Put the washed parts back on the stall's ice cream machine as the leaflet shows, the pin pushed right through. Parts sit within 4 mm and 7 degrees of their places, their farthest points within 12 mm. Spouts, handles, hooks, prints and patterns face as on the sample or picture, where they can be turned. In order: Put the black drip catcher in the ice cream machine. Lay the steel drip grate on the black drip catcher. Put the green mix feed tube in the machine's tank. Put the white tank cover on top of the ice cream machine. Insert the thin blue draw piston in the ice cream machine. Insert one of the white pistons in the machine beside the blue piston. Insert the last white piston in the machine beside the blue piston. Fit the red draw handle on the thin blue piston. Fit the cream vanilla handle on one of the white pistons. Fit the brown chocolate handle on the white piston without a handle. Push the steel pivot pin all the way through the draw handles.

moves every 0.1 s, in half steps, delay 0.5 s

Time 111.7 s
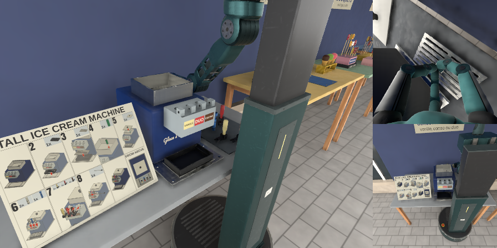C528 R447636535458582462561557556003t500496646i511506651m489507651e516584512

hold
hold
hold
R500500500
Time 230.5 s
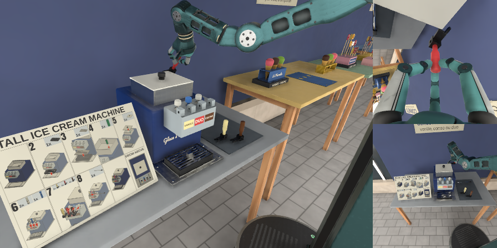C528 R490556516479562575444429543018t500485652i516509652m484509652e553523455

R475482388481520508500i481487488m517491491
R483488386482520505500i481487488m517491491
R491492387481522503500i481487488m517491491
R497494386480524502500i481487488m517491491
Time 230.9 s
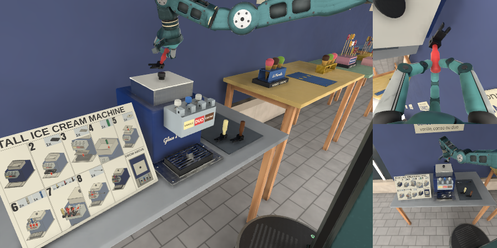C528 R479546497484566573458428556018t500485652i516509652m484509652e544509448

R504498386481524499500i481487488m517491491
R511500387483522498500i481487487m517491491
R517504388485522497500i481487487m517491491
R519508389485522494500i481487488m517491491
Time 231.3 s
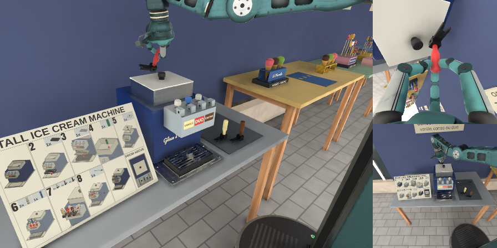C528 R474543474491574566471434570018t500485652i516509652m484509652e539500439

R524512389485520492500i481487488m517491491
R527514392486518492500i481487488m517491491
R533518393487514489500t501515492i481487488m517491491
R535516392487512489500t501515492i481487488m517491491
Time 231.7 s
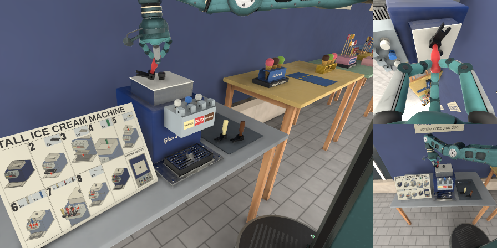C528 R476543450502582557483444581018t500485652i516509652m484509652e537495429

R540518394489510488500t501515492i481487488m517491491
R541516396491510487500t501515492i481487488m517492491
R544514396491508487500i481487488m517492491
R546512395491506487500i481487488m517492491
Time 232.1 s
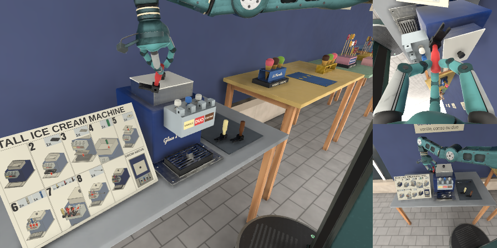C528 R481546427514587548492453588018t500485652i516509652m484509652e537496420

R549514398492504486500i481487488m517492491
R552512399493504488500i481486488m517492491
R554510398494504489500t501515492i481486488m517492491
R555510400495504491500t501515492i481486488m517492491
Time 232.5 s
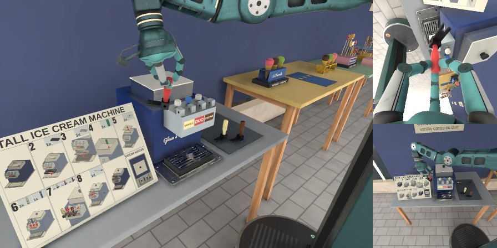C528 R490550404526588540495460592018t500485652i516509652m484509652e539498411

R557508400495502491500t501515493i481486488m517492492
R561508403494502494500t501515493i481486488m517492492
R565506406495502496500t501515492i481486487m517492491
R569504405495500498500t501515492i481486488m517492491
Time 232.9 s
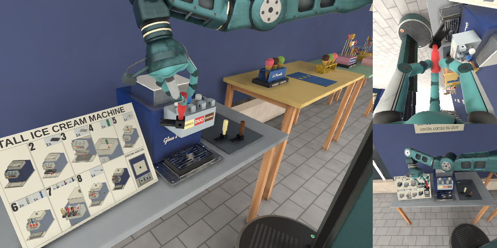C528 R500552383535587534494465594018t500485652i516509652m484509651e542501401

R571500409495500498500t501515492i481486488m517492491
R575500411495498498500t501515492i481486487m517492491
R574498419496498500500t501515492i481486487m517492491
R572496427495498503500t501515492i481486487m517492491
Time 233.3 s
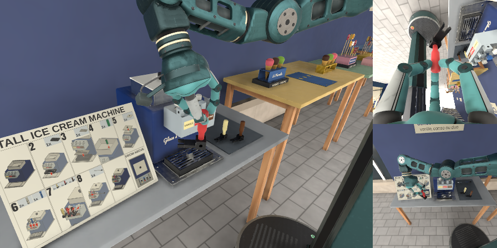C528 R513554362540586531494469595018t500485652i516509652m484509652e547506390

R557498446495498503500t501515492i481486487m517492491
R540498465t501515492i481486487m517492491
R518498483498500501500t501515492i481486487m517492491
Rt501515492i481486487m517492491
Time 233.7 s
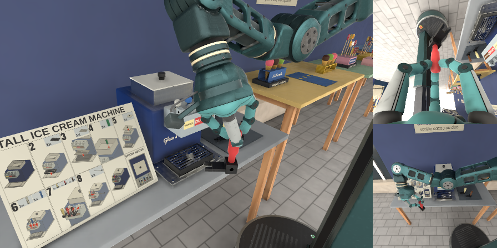C528 R528554343540587529493472596018t500485652i516509652m484509652e555514381

Rt501515492i481486487m517492491
Rt501515493i481486488m517492492
R501500502t501515493i481486488m516492492
Rt501515493i481486488m516492492
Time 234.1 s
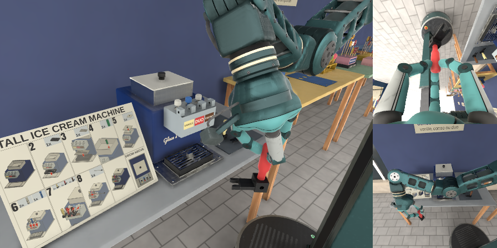C528 R538554333538588527492474596018t500485652i516509652m484509652e562519375

R500494500t501515492i481486487m516492491
R500482500t501515492i481486487m516492491e500482500
R500470500t501515492i481486487m516492491e500468500
R500466500t501515493i481485488m516492492e500464500
R501478502t501515493i481485488m516492492e500476500
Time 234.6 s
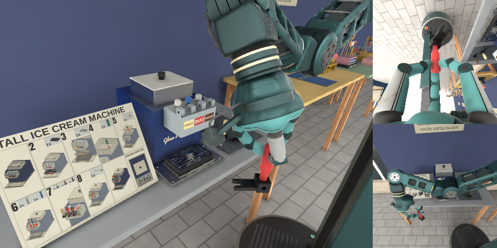C528 R538554332538589527492474596018t500485652i516509652m484509652e563519375

Rt501515493i481485488m516492492
Rt501515492i481485487m516492492
Rt501515492i481485487m516492492
Rt501515492i481485487m516493492
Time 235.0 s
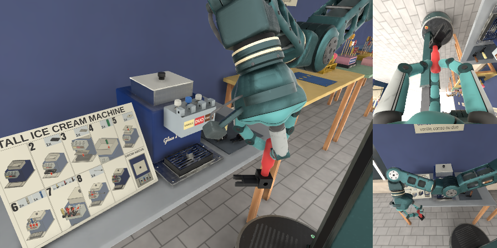C528 R538550332538589527492474596017t500485652i516509652m484509651e563516375

Rt501515492i481485487m516493492
Rt501515492i481485487m516493492 B500500498
Rt501515492i481485487m516493492 B499500490
Rt501515492i481485487m516493492 B498500479
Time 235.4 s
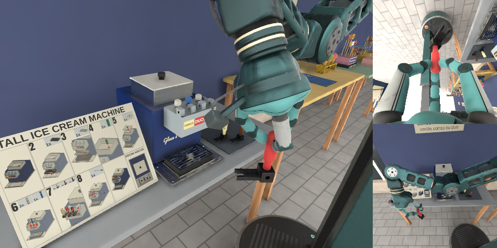C528 R539548333538589527492474596018t500485652i516509652m484509652e563513375

Rt501515492i481485487m516493492 B498500466
R499498503t501515492i481485487m516493492 B497500455
Rt501515492i481485487m516493492 B496500444
Rt501515492i481485487m516493492 B495500436
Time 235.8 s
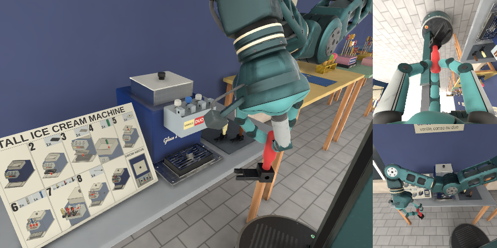C528 R538547333538589527492474596018t500485652i516509652m484509652e563513375

R501500502t501515492i481485487m515493492 B495500429
Rt501515492i481485487m515493492 B494500423
Rt501515492i481485487m515493492 B494500419
Rt501515492i481485487m515493492 B494500418
